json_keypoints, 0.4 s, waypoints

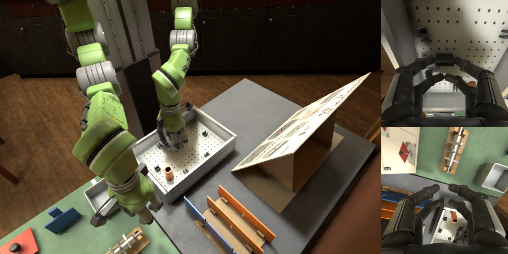R 545 -355 142, 0 0 -100, -95 -31 0, 16, tips 18 -16 145, 18 16 145, -18 16 146, -18 -15 145. L 376 -143 59, 3 -13 -99, 100 0 3, 36, tips 18 26 147, 18 -26 146, -18 -8 141, -18 8 141. Base. Camera 801 -383 660, -54 42 -73, 66 75 -6
{"right": {"points": [545.8, -355.4, 261.8, 562.4, -349.7, 141.7, 528.3, -360.8, 141.8], "thumb": [18.4, -16.2, 145.5], "index": [18.4, 15.6, 145.3], "middle": [-18.4, 15.8, 145.5], "ring": [-18.4, -15.3, 145.3]}, "left": {"points": [372.9, -126.8, 177.6, 404.1, -142.5, 59.4, 347.9, -142.6, 57.9], "thumb": [18.4, 25.7, 146.6], "index": [18.4, -26.5, 146.4], "middle": [-18.4, -7.6, 141.2], "ring": [-18.4, 7.8, 141.2]}, "base": [0.0, 0.0, 0.000]}

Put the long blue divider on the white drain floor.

{"right": {"points": [561.8, -325.9, 249.0, 581.4, -329.3, 128.9, 542.0, -323.1, 129.0], "thumb": [18.4, -17.8, 146.4], "index": [18.4, 17.6, 146.3], "middle": [-18.4, 17.9, 146.7], "ring": [-18.4, -17.9, 146.7]}, "left": {"points": [376.3, -105.4, 204.0, 412.9, -120.4, 85.9, 345.6, -120.5, 84.2], "thumb": [18.4, 30.9, 147.1], "index": [18.4, -32.3, 146.1], "middle": [-18.4, -28.7, 146.6], "ring": [-18.4, 29.0, 146.7]}, "base": [-0.2, 0.0, 0.000]}
